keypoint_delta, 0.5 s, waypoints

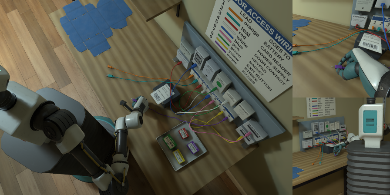R -118 1192 438, -40 82 41, 71 0 70, 1, tips 16 36 124, 18 58 124, 7 45 63, -10 42 56, -22 42 51. Base. Camera 1216, -4 93 36, 100 5 0

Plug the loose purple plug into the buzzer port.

R492456469551499545553499526t502518493i500483493m500500501r500500500l501500500
